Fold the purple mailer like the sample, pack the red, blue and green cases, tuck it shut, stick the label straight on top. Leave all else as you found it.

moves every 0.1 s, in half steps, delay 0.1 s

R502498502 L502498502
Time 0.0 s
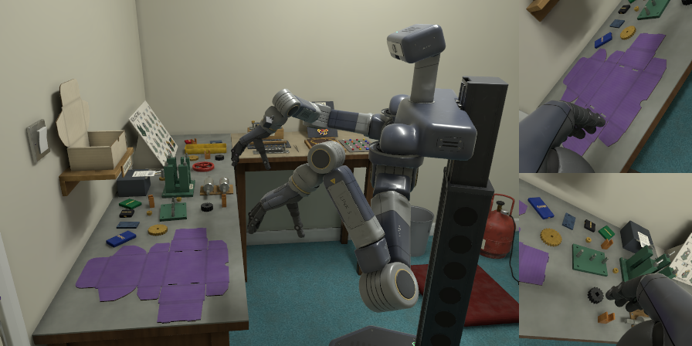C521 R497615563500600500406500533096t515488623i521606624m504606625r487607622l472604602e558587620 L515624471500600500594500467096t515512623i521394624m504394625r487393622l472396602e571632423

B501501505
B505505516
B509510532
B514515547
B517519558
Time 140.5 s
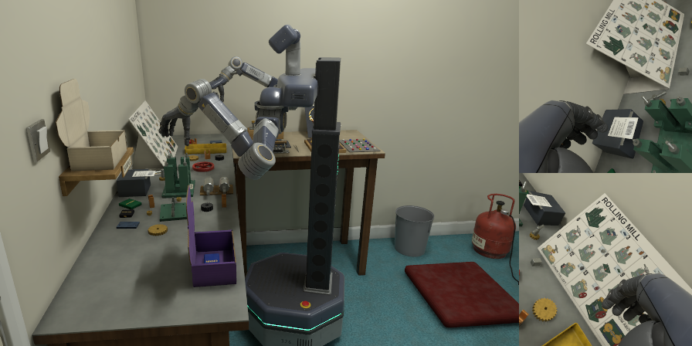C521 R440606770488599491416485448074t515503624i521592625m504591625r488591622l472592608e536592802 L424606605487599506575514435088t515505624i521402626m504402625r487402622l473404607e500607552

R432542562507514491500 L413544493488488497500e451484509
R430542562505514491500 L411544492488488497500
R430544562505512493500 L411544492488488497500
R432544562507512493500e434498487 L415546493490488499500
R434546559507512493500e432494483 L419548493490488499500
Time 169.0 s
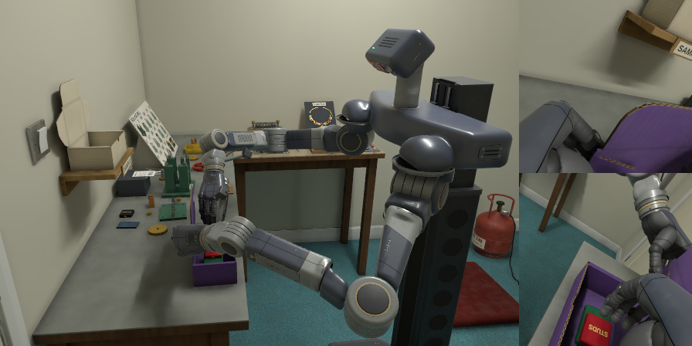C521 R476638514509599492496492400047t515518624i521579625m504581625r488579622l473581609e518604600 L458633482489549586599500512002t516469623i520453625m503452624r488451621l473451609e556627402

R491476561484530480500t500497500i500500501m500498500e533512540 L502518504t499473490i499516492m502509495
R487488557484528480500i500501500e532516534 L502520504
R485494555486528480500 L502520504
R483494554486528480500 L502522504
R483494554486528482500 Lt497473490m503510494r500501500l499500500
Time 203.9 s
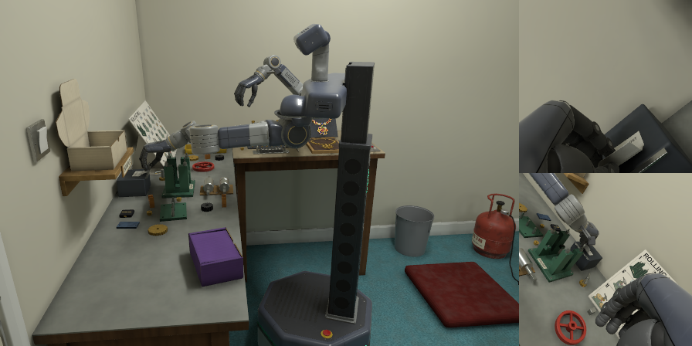C521 R487594716480597487419476447024t515528625i521566626m504567625r488567621l473569609e571603756 L390639633460591493591541504000t516456622i521447625m504453624r487453622l472450609e460591563

L490456496t500491496i499510496m501502499
L488450496t500490496m501503499
L488448496t501490496e500472504
L490438498e502464502
L496428498e502464504
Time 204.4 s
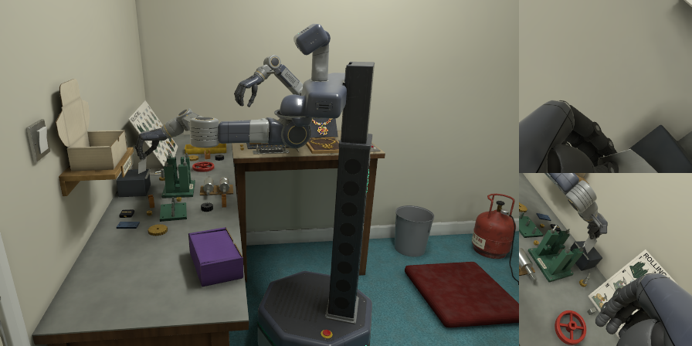C521 R487594716480597487419476447024t515528625i521566626m504567625r488567621l473569609e571603756 L387626632460591493591541504000t516456623i521447625m504453624r487453622l472451609e461584563

L502418498e504464502
L506416498e506460502
L506430498e506466502
L504448500
L502472500
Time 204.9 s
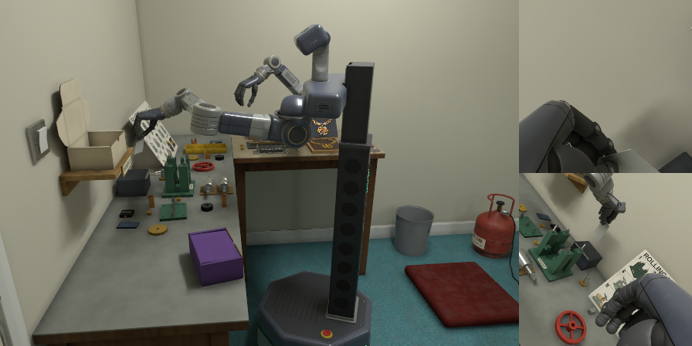C521 R488594716480597487419476447024t515528625i521566626m504567625r488567621l473569609e571603756 L387607632460591493591541504000t516456623i521447625m504453624r487453622l472451609e462575563

L502490498
hold
hold
hold
L522492500t500492497i499507498m500503498
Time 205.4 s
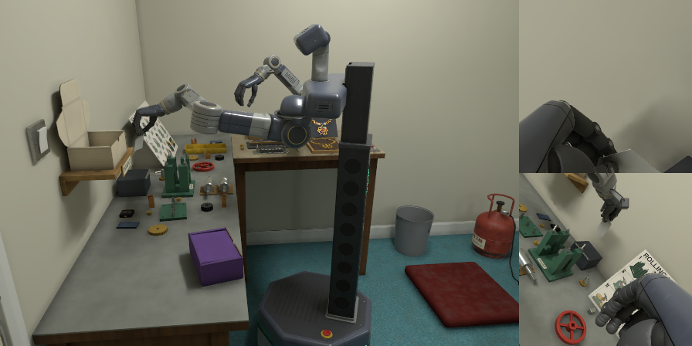C521 R487594716480597487419476447024t515528625i521566626m504567625r488567621l473569609e571603756 L387605632460591493591541504000t516456623i521447625m504453624r487453622l472451609e462575563

L544484501t500495498i499505498
L564480499502504502500t500497499i499504499m500502499e512482476
L578480494502510504500t500498499
L582488486502520508500t500498500m500501500
L578498478504528510500t500498500e523538426
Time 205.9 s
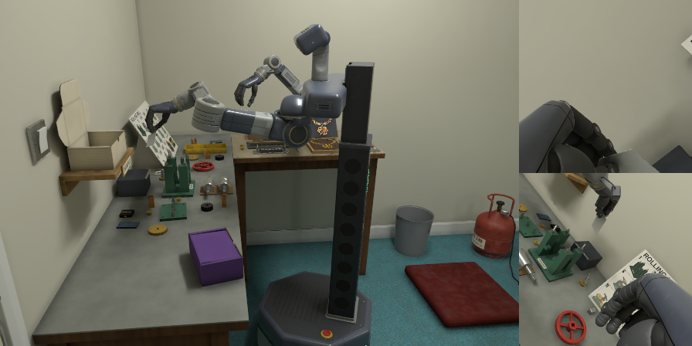C521 R488594717480597486419476447024t515528625i521566626m504567625r488567621l473569609e571603756 L404601632456590498590544497000t516458623i521447625m504453624r487453622l472451609e466572554

L573502473506530512500
L569504473506530512500t500498499
L569504473506532512500m500502499
L572504475506532512500e558534419
L572504475506532512500e567536425
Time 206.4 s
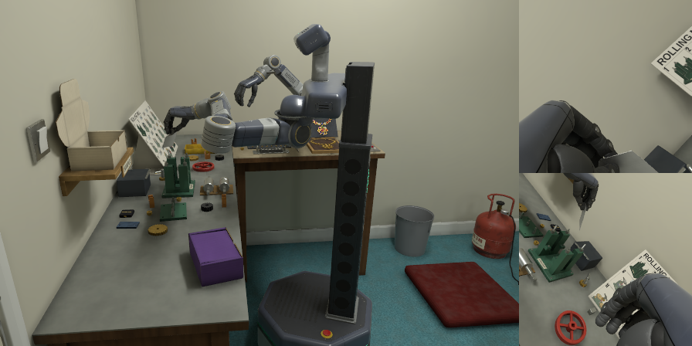C521 R487594716480597487419476447024t515528625i521566626m504567625r488567621l473569609e571603756 L421602626448584515581554477000t516459623i521448625m504454624r487453622l472451609e474581536

L566504475506530512500e573540429
L552502479504524510500e565532443
L538502485502518506500
L520502494
hold
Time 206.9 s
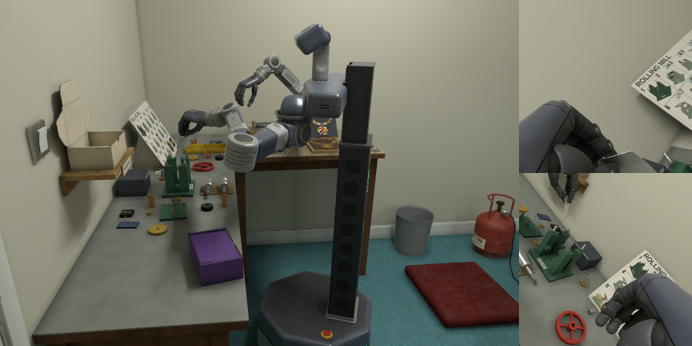C521 R488594716480597487419476447024t515528625i521566626m504567625r488567621l473569609e571603756 L435603622446579529569561462000t516459623i521448625m504454624r487453622l472451609e492590519

L502498500
hold
B500501501
B498506506
B494514516
